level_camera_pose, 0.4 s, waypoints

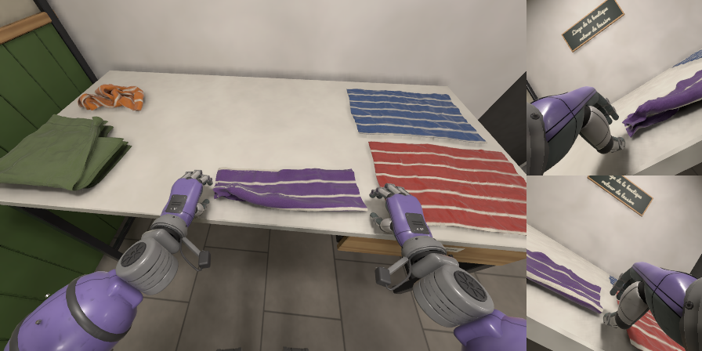R 277 442 251, 0 78 62, 9 -62 78, 35, tips 14 22 124, 21 72 125, 4 72 125, -13 72 122. L -147 441 290, 10 78 62, -5 62 -78, 35, tips 15 -22 124, 21 -72 126, 4 -72 126, -13 -72 122. Base. Head 0 52. Camera 1279, 0 79 62, 100 0 0
R569610313500578562509438578035t500500500i500500500m500500500r500500500 L463610322510578562495562422035t500500500i500500500m500500500r500500500 B500500500 E500500

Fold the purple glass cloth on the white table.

R575600318499590544509456589042t501497500i500503500m500503500r500503500 L459600329509590543493544410043t500504500i500496500m500495500r500497500 E500501
